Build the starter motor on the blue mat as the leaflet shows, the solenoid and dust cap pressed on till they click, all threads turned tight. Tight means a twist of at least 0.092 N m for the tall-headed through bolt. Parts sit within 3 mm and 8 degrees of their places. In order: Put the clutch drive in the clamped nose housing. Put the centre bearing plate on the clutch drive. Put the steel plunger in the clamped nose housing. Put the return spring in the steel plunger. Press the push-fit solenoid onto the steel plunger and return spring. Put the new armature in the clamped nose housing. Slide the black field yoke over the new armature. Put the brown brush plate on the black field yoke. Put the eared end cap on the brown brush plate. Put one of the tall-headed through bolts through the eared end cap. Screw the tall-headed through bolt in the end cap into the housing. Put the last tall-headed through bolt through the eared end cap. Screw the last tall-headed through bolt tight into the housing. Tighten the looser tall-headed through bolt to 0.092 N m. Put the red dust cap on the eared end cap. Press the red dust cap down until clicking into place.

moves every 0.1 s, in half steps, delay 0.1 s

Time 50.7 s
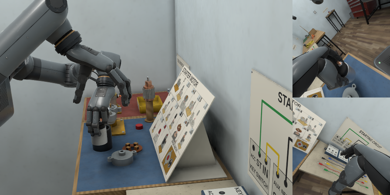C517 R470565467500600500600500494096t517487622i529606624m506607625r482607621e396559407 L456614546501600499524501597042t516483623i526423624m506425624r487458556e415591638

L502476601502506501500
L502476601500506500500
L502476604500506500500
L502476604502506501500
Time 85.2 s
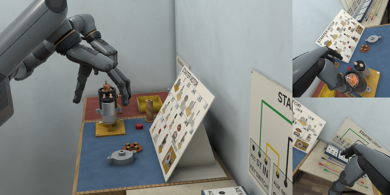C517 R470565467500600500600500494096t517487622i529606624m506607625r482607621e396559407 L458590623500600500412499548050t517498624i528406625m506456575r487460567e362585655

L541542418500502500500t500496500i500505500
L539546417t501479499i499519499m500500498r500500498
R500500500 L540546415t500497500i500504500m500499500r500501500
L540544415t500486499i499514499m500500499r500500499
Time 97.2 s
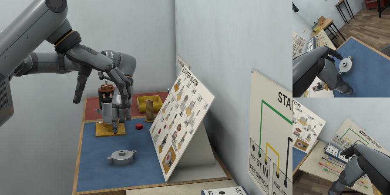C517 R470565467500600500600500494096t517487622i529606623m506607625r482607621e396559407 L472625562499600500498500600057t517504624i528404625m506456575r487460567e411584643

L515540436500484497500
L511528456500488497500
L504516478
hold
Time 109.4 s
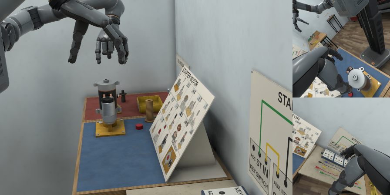C517 R470540467500600500600500494096t517487622i529606623m506607625r482607621e396535407 L456575630499600500522500597054t517502624i528406625m506456575r487460566e379535656

R502498501
hold
Li500502500
L506494499500494500500t500494500i499507500
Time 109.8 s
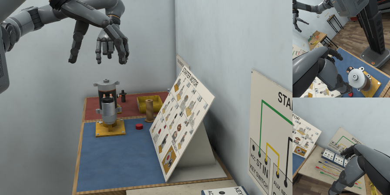C517 R470540467500600500600500494096t517487622i529606623m506607625r482607621e396535407 L456575630499600500522500597054t517502624i528406625m506456575r487460566e379536656

L518490499500482500500t500488500i499512500
L536500499500470500500t500488500i499513500
L548516499500458500500t500489500i499513500
L557528500500448500500t500490500i499512500e508492499
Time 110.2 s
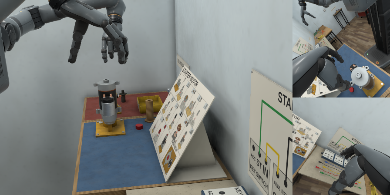C517 R470540467500600500600500494096t517487622i529606623m506607625r482607621e396535407 L463576629499600500501500600034t517489624i526421625m506456575r487460566e381535656

L560532500500446500500t500490500i499512500
L561532498501446498500t500492500i500505500
L562530497501444498500t500492500i500505500
L562530497500444500500t500502500i500502500
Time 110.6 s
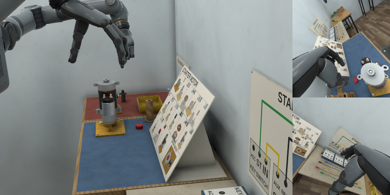C517 R470540467500600500600500494096t517487622i529606623m506607625r482607621e396534407 L476583630498600500460499592019t517479624i526431625m506456575r487460566e383535656

L562532497501446498500t500496499i499509498m500500499r500500499
L561534498501446498500t500498500i500502500m500500501r500500501
L561534498501444498500t500495500
L561532498501444498500t500499500m500500501r500500501
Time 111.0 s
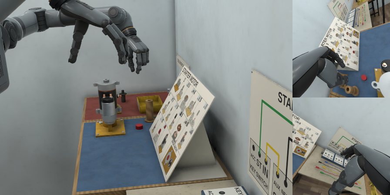C517 R470540467500600500600500494096t517487622i529606623m506607625r482607621e396534407 L490590629498600500426499567014t517476624i525435625m506456575r487460567e386538655

L561532498501446498500t500491498i499508498m500500498r500500499
L561532498501444498500t500498500i500499500m500500499r500500499
L561534498501444498500t501494499i500505499m500500499
L561534495501446498500t500502501i500495501m500500501r500500501
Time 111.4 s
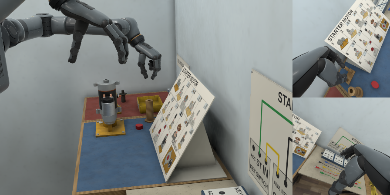C517 R470540467500600500600500494096t517487622i529606623m506607625r482607621e396534407 L505598629499600499404499527007t517471623i525438624m506456574r487460566e393545654

L561532495501446498500
L560530497501446498500
L555530496502448497500
L545524496504458498500
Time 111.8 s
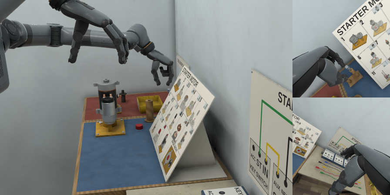C517 R470540467500600500600500494096t517487622i529606623m506607625r482607621e396534407 L516604629500600499400500492011t517473624i525434625m506456575r487460567e404555648

L532518497503470500500
L520510497501482498500
hold
L500500500
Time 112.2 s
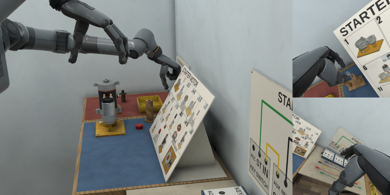C517 R470540467500600500600500494096t517487622i529606623m506607625r482607621e396534407 L521607629500600500403500477011t517473624i525434625m506456575r487460567e409559645

L498500503500500500500
L500500500
hold
L498510499
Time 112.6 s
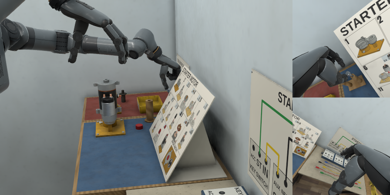C517 R470540467500600500600500494096t517487622i529606623m506607625r482607621e396534407 L521607629500600500403500477011t517473624i525434625m506456575r487460567e409559645

L496524502
L496532502
L499530502
L500522500
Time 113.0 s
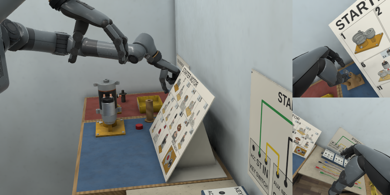C517 R470540467500600500600500494096t517487622i529606623m506607625r482607621e396534407 L520612629500600500403500477011t517473624i525434625m506456575r487460567e408562644

hold
hold
Lt500499500
Lt500494500i500504500
hold
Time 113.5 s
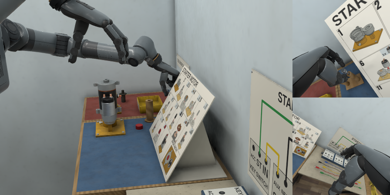C517 R470540467500600500600500494096t517487622i529606623m506607625r482607621e396534407 L520614629500600500403500477011t517472624i525434625m506456575r487460567e408562644

Lt500495500i500504500
Lt500496500i500505500
Lt500496500
Lt500496500i500505500
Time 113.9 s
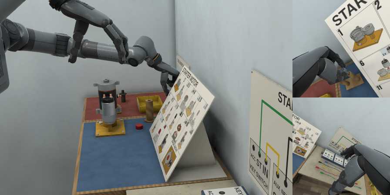C517 R470540467500600500600500494096t517487622i529606623m506607625r482607621e396534407 L520614629500600500403500477002t517466624i525439625m506456575r487460567e408562644

Lt501496499i500504499r500500499
Lt501490496i499510496m500500497r500500497
Lt503483494i499516493
Lt503483493i499517492m500500497r500500497
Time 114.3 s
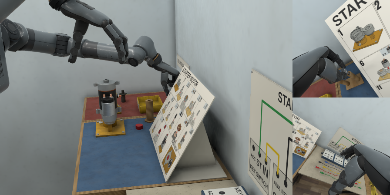C517 R470540467500600500600500494096t517487622i529606623m506607625r482607621e396534407 L520614629500600500403500477000t516465623i525442625m506456573r487460565e408562644

Lt504482494m500500497r500500497
Lm500500497r500500497
Lm500500497r500500497
Lm500500497r500500497
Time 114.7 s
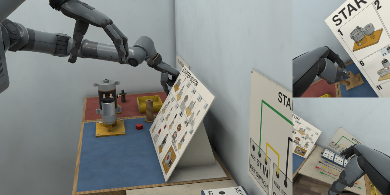C517 R470540467500600500600500494096t517487622i529606623m506607625r482607621e396534407 L520614629500600500403500477000t514464623i524442624m506456570r487460562e408562644

hold
L500484500t506483494m500500497r500499497
L500462500
L500436500m500500497
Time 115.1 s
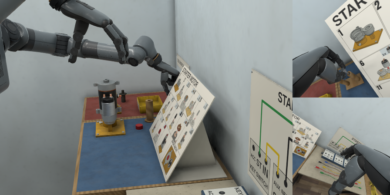C517 R470540467500600500600500494096t517487622i529606623m506607625r482607621e396534407 L520611629500600500403500477000t514464623i524442624m506456566r487459558e408561644

L497416500m500499498r500499499
L498402499
L498402499e505456506
L492402501500496500500
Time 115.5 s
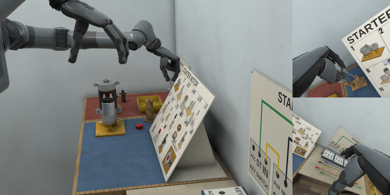C517 R470540467500600500600500494096t517487622i529606623m506607625r482607621e396534407 L520593629500600500403500477000t515464623i524442624m506455564r487458557e409553646

L478404503499488502500
L458416503499474502500
L435432504500460500500
L419450505500452500500
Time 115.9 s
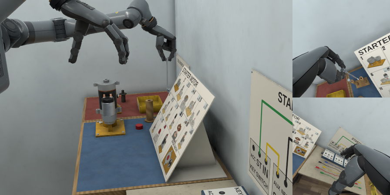C517 R470540467500600500600500494096t517487622i529606623m506607625r482607621e396534407 L514573629500600500407500463000t515464623i524442624m506455564r487458557e405544649

L411468506500448503500t507483494i499517493m500500499r500499499
L408478506500446503500
L411480506500444503500e456450512
L409480505499444502500e458444506
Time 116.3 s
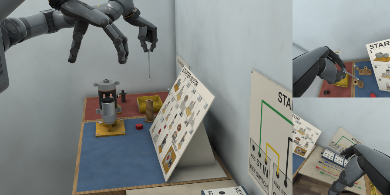C517 R470540467500600500600500494096t517487622i529606623m506607625r482607621e396535407 L492566630501600500432500427000t516464623i525442624m506455563r486457556e394534653

L409480505499446502500e456442502
L409482505500446503500e455434497
L414480506500448503500
L429484505500458503500
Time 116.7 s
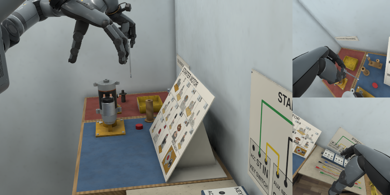C517 R470540467500600500600500494096t517487622i529606623m506607625r482607621e396535407 L475562631501600500462500408000t516464623i525442624m506455563r486457556e383518652

L448490503499470502500
L470494503499482502500
L489496502
hold
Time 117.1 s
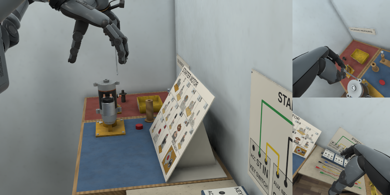C517 R470540467500600500600500494096t517487622i529606623m506607625r482607621e396535407 L465560631500600500481500402000t516464623i525442624m506455563r486457556e378507648

hold
L499502502
L500508500
L498514499501500498500
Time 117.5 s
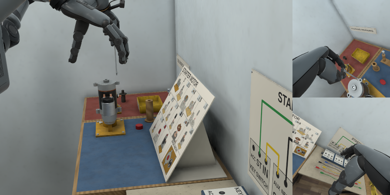C517 R470540467500600500600500494096t517487622i529606623m506607625r482607621e396535407 L465560632500600500481500402000t516464623i525442624m506455563r486457556e378508648

L500518500
L499516502
L499518502
L499516502501498498500
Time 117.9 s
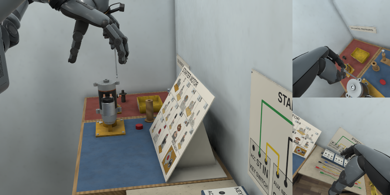C517 R470540467500600500600500494096t517487622i529606623m506607625r482607621e396535407 L465564632501600500481500402000t516464623i525442624m506455563r486457556e378507648

L498510499
hold
hold
Lt507483494
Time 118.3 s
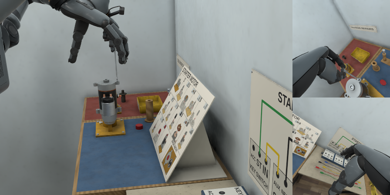C517 R470540467500600500600500494096t517487622i529606623m506607625r482607621e396535407 L465566632501600501482501402000t516464623i525442624m506455563r486457556e378507648

hold
L500502500498500499500
L500506500
L500508500
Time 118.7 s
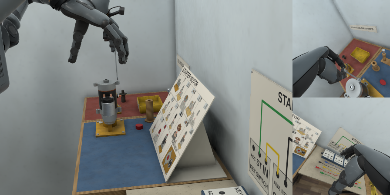C517 R470540467500600500600500494096t517487622i529606623m506607625r482607621e396535407 L465566632502600500482500402000t517464623i525442624m506455563r486457556e378507648

L500510500
hold
hold
hold
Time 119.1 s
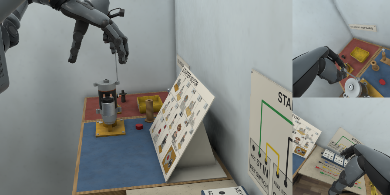C517 R470540467500600500600500494096t517487622i529606623m506607625r482607621e396535407 L465568632502600500482500402000t517464623i525442624m506455563r486457556e378507648

L498520499
L498540499
L501548498
L503550500501500498500
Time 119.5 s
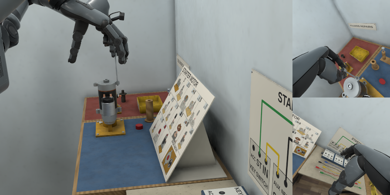C517 R470540467500600500600500494096t517487622i529606623m506607625r482607621e396535407 L464573631502600500482500402000t517464623i525442624m506455563r486457556e380510649

L500552500
L498550499
L500544497
L501536498
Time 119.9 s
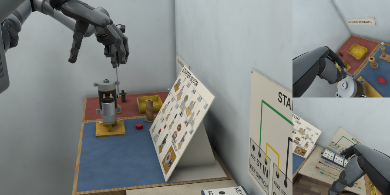C517 R470540467500600500600500494096t517487622i529606623m506607625r482607621e396535407 L465585631502600500481501402000t517464623i525442624m506455563r486457556e382518652

L500520500
L500506500
hold
hold
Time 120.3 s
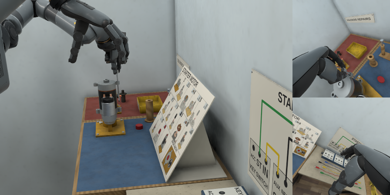C517 R470540467500600500600500494096t517487622i529606623m506607625r482607621e396535407 L465589631502600500481501402000t517464623i525442624m506455563r486457556e383521653

hold
Lt504482494
L500506500
L500518500502500501500
